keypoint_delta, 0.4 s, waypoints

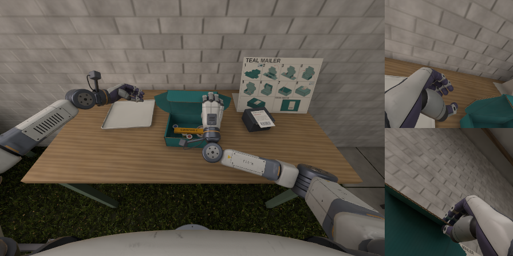R 59 358 455, 3 18 98, 0 -98 18, 0, tips 16 40 124, 23 55 125, 4 55 125, -13 55 122, -27 51 109. L -239 394 521, 82 54 16, 19 0 -98, 26, tips 15 -27 124, 21 -68 125, 4 -67 125, -12 -68 122, -27 -70 109. Base. Head 0 50. Camera 1365, 0 76 64, 100 0 0

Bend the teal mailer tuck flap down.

R500449469498566474499526499t499489500i500513499m500510500r500511499l498516500 L500500500501500496500500505t500500500i500500500m500500500r500500500l500499500 B500500500
